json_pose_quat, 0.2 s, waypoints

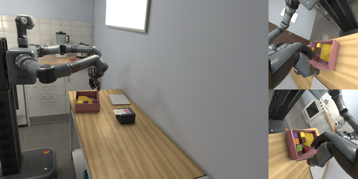R 532 -248 1009, 27 14 -95, -46 89 0, 44, tips 16 16 124, 26 76 125, 6 77 125, -15 76 121. L 576 70 1008, 21 -22 -95, 70 72 -1, 42, tips 16 -17 124, 26 -76 125, 6 -76 125, -15 -78 121. Base. Camera 254 -1597 1478, 38 87 -32, 92 -37 9
{"right": {"position": [0.532, -0.248, 1.009], "rotation": [0.148, -0.234, 0.960, 0.036], "gripper": 0.044, "thumb": [0.016, 0.016, 0.124], "index": [0.026, 0.076, 0.125], "middle": [0.006, 0.077, 0.125], "ring": [-0.015, 0.076, 0.121]}, "left": {"position": [0.576, 0.070, 1.008], "rotation": [0.141, 0.371, 0.916, -0.063], "gripper": 0.042, "thumb": [0.016, -0.017, 0.124], "index": [0.026, -0.076, 0.125], "middle": [0.006, -0.076, 0.125], "ring": [-0.015, -0.078, 0.121]}, "base": [0.000, 0.000, 0.000]}

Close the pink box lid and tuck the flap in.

{"right": {"position": [0.529, -0.246, 1.010], "rotation": [0.149, -0.174, 0.973, 0.027], "gripper": 0.021, "thumb": [0.018, 0.026, 0.123], "index": [0.026, 0.071, 0.124], "middle": [0.006, 0.073, 0.124]}, "left": {"position": [0.570, 0.068, 1.009], "rotation": [0.145, 0.308, 0.939, -0.052], "gripper": 0.040, "thumb": [0.017, -0.018, 0.124], "index": [0.026, -0.075, 0.125], "ring": [-0.015, -0.076, 0.121]}}
